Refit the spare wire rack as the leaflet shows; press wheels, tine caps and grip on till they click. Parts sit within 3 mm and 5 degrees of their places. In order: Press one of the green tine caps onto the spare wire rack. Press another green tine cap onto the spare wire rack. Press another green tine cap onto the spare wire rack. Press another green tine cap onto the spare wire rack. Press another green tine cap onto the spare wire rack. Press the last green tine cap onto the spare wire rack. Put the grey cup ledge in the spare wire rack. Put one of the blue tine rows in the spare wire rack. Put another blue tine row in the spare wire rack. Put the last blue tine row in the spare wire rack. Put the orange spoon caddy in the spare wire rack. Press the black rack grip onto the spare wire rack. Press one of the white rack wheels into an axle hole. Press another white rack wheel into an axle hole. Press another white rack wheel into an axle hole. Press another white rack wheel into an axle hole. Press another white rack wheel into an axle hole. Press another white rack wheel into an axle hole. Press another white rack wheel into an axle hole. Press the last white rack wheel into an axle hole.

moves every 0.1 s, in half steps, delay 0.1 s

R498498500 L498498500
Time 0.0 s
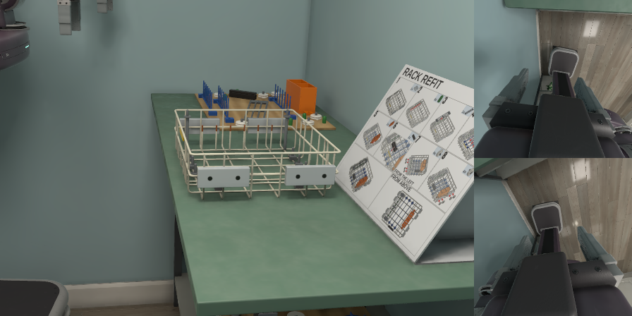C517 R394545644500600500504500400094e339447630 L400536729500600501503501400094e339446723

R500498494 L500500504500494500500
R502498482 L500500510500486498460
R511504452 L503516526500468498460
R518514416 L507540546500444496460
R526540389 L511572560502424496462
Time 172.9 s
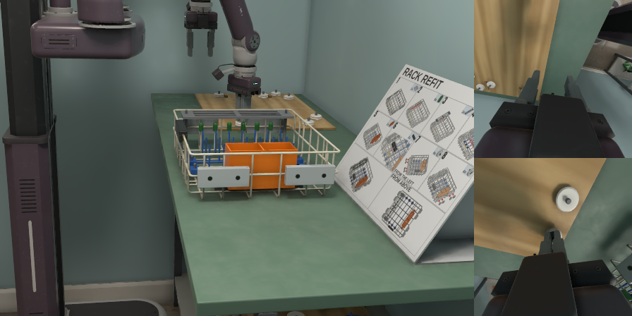C517 R508607675500600499565499424007e480492649 L476565713500600501402500478052e446445704

L525498464498502500500
R496492499504502503500 L523498463
R483466503516512513500 L523498463498502498500
R470436507530522524500 L521500463496502499500
R461400512549532531500 L523498459480502497500
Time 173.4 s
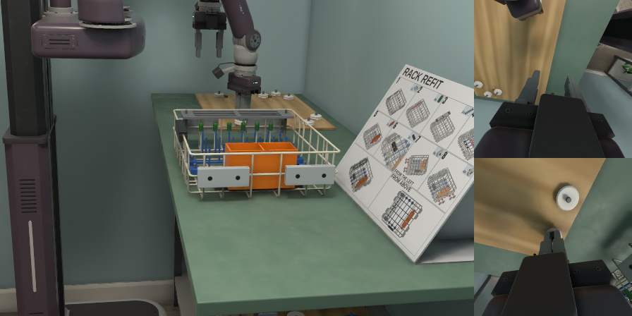C517 R507605675497600504562505422007e480489647 L483565704500600500402500480052e449446699

R455372515563540535500 L524498453461502493500
R456360519571544535500 L525496448437502489500
R460366519572542529500 L526490446420502484500
R471400515563534521500 L528486458424500481500
R480438511549526512500 L523488472442500484500
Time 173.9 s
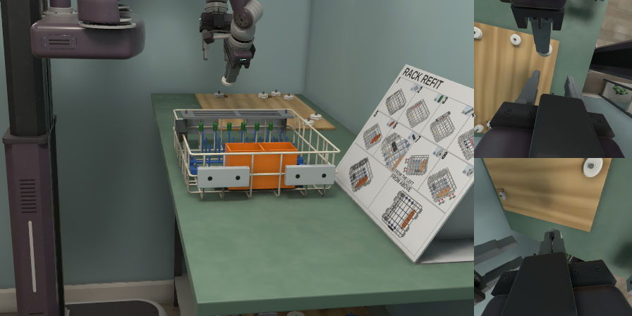C517 R497575679483581556525559423007e474470627 L489565692505592460402498482052e452452705

R491472505527514507500 L513492484467500490500
R498490500512506502500
hold
hold
hold
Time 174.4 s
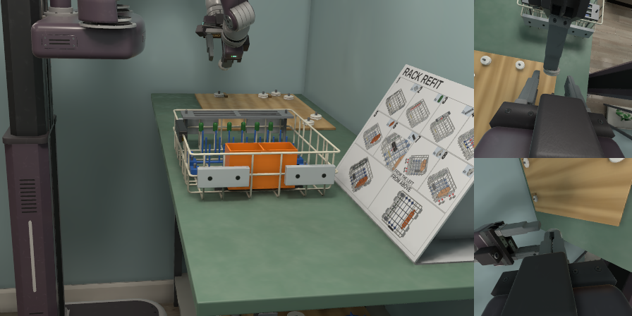C517 R494567680487565575512576436007e471469622 L492563688511577437402500482052e454458712

hold
hold
R498498500
hold
hold
R496498499
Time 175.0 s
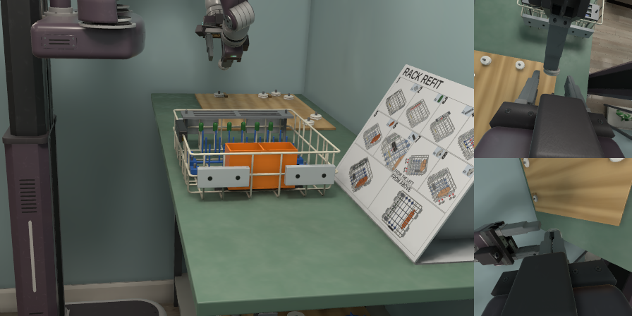C517 R494567680487565575512576436007e471469622 L492563688512577437402500482052e454458712

L498498500
hold
hold
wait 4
L501510492
L505522485
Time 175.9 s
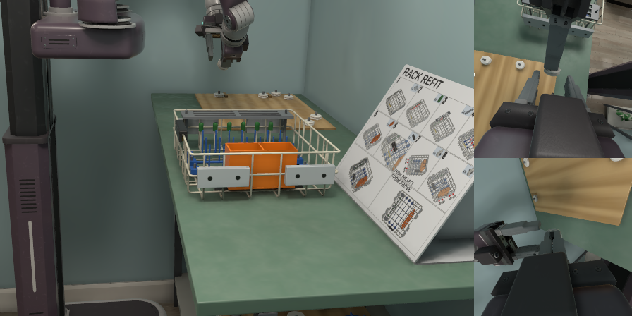C517 R494567681487565575512576436007e471469622 L492563688512577437402500482052e454458712

L506528479
L504526478502500498500
L500516486
R498498500 L497504493
hold
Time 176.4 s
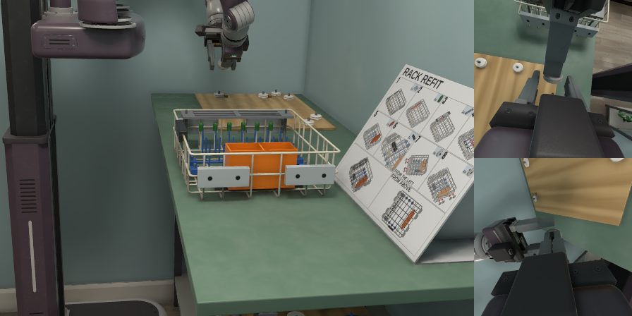C517 R494567680487565575512576436007e471469622 L494569684512577438402501483052e457463710

hold
L498498500500500500460
L500498498500500500460
L498498498500500500462
hold
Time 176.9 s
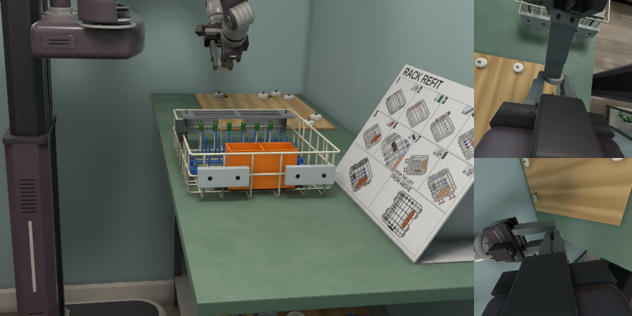C517 R494567681486565575512576436007e471469622 L494569684512577438402501482035e457463710

hold
hold
R500498500500500500513
hold
hold
hold
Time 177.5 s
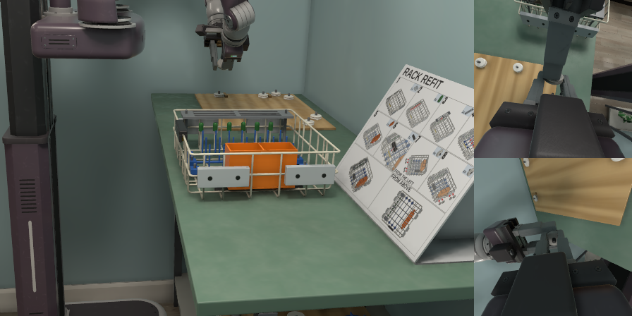C517 R494567681486565575512576436020e471469622 L494569684512577438402501482035e457463710

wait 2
R498488486
R501480470 L503498496502500500500
R508478457498502500500 L516500480510500502500
R514484446494502497500 L533502461520500503500
R525494417489500494500 L555504439532500505500
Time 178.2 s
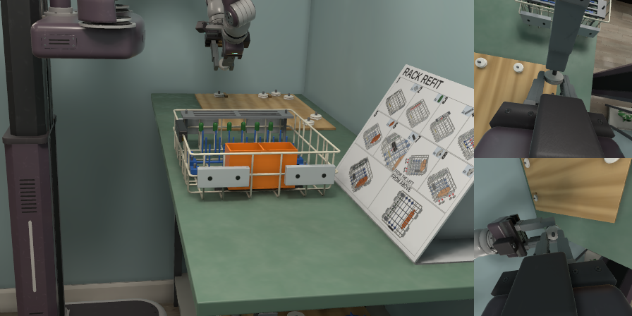C517 R495564676487565575511576436020e471466618 L495569682511579440402501482035e458462708

R535502390483500493500 L574508422541498507500
R543506371477502492500 L585522409547498508500
R544506364475502492500 L587542408550498507500
R544504362475502492500 L587572409548500506500
R544504364475502492500 L582594415544500504500
